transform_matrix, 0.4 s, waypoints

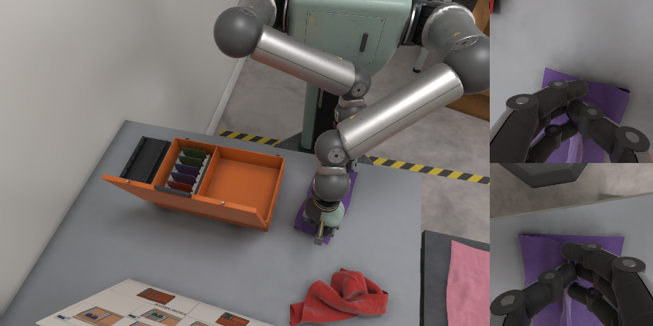R 379 64 43, 0 1 -100, 7 100 1, 0, tips 0 -5 143, 23 0 144, 0 11 148, -23 2 144. L 585 44 47, -1 0 -100, -7 -100 0, 0, tips 0 6 145, 23 5 144, 0 -10 149, -23 2 145. Base. Camera 959 26 896, -51 -23 -83, -29 95 -9
right matrix: -0.997 0.074 -0.002 0.379 0.074 0.997 0.014 0.064 0.003 0.014 -1.000 0.043; gripper: 0.000; thumb: 0.000 -0.005 0.143; index: 0.023 0.000 0.144; middle: 0.000 0.011 0.148; ring: -0.023 0.002 0.144
left matrix: 0.997 -0.074 -0.009 0.585 -0.074 -0.997 -0.002 0.044 -0.009 0.003 -1.000 0.047; gripper: 0.000; thumb: 0.000 0.006 0.145; index: 0.023 0.005 0.144; middle: 0.000 -0.010 0.149; ring: -0.023 0.002 0.145
base: 0.000 0.000 0.000

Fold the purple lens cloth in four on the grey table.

right matrix: -0.996 0.084 0.004 0.382 0.084 0.996 0.017 0.073 -0.002 0.017 -1.000 0.028; thumb: 0.000 0.002 0.140; middle: 0.000 0.000 0.143; ring: -0.023 0.000 0.144
left matrix: 0.997 -0.074 -0.008 0.586 -0.074 -0.997 -0.001 0.051 -0.008 0.002 -1.000 0.028; thumb: 0.000 -0.007 0.139; middle: 0.000 0.003 0.144; ring: -0.023 0.006 0.143
